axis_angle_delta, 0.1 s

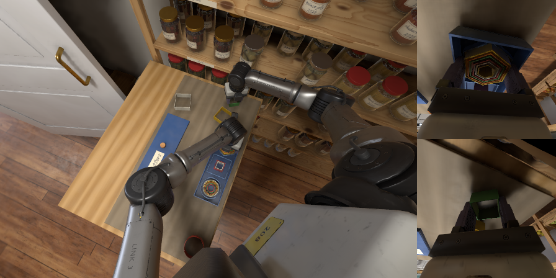R 454 -429 44, 0 0 -100, -53 -85 0, 47. L 305 -245 50, 0 1 -100, -90 -43 0, 79. Base. Camera 199 -35 796, 23 -21 -95, -67 -74 0

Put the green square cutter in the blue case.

right position: 0.0 0.0 0.3; gripper: 3.4
left position: 0.0 0.0 0.4
